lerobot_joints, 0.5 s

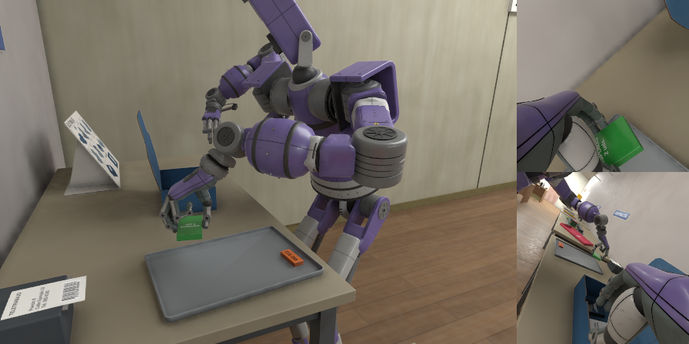R joints 83 142 -91 125 -7 57 65, 197 -382 972, 22 26 -94, 60 72 35, 34, tips 15 22 124, 23 71 125, 6 71 125, -10 40 66. L joints 101 47 -78 113 54 -63 41, 535 86 896, 2 -1 -100, -88 48 -2, 51, tips 15 -11 124, 24 -77 125, 7 -76 125, -10 -41 61. Torso joints 385. Base. Camera 832 754 1230, -57 -77 -29, -80 60 -1
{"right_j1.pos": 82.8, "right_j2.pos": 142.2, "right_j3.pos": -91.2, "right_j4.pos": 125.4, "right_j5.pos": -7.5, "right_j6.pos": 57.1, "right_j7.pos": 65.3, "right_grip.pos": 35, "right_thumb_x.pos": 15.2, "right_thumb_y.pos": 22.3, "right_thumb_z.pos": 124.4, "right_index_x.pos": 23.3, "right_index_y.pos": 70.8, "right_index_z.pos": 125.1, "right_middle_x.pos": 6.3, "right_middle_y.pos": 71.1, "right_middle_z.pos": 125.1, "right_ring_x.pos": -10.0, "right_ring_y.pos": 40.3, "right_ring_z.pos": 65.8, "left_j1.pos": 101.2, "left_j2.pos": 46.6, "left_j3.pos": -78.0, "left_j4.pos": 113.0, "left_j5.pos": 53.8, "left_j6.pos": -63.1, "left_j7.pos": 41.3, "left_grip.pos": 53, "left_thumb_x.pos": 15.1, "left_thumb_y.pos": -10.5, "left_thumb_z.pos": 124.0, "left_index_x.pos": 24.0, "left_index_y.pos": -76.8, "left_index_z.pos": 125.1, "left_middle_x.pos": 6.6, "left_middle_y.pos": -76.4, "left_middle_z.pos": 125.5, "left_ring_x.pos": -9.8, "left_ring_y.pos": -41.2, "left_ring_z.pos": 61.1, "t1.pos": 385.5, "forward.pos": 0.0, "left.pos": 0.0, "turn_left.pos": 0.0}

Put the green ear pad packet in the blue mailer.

{"right_j1.pos": 82.8, "right_j2.pos": 142.2, "right_j3.pos": -91.2, "right_j4.pos": 125.4, "right_j5.pos": -7.5, "right_j6.pos": 57.1, "right_j7.pos": 65.4, "right_grip.pos": 35, "right_thumb_x.pos": 15.3, "right_thumb_y.pos": 22.0, "right_thumb_z.pos": 124.4, "right_index_x.pos": 23.3, "right_index_y.pos": 70.6, "right_index_z.pos": 125.1, "right_middle_x.pos": 6.3, "right_middle_y.pos": 70.3, "right_middle_z.pos": 125.0, "right_ring_x.pos": -10.2, "right_ring_y.pos": 40.1, "right_ring_z.pos": 65.5, "left_j1.pos": 103.5, "left_j2.pos": 44.5, "left_j3.pos": -77.4, "left_j4.pos": 108.6, "left_j5.pos": 70.8, "left_j6.pos": -57.6, "left_j7.pos": 14.6, "left_grip.pos": 38, "left_thumb_x.pos": 15.1, "left_thumb_y.pos": -15.5, "left_thumb_z.pos": 123.7, "left_index_x.pos": 23.9, "left_index_y.pos": -75.6, "left_index_z.pos": 124.8, "left_middle_x.pos": 6.5, "left_middle_y.pos": -73.9, "left_middle_z.pos": 125.0, "left_ring_x.pos": -9.8, "left_ring_y.pos": -41.2, "left_ring_z.pos": 61.0, "t1.pos": 385.5, "forward.pos": -0.3, "left.pos": -0.1, "turn_left.pos": 0.0}
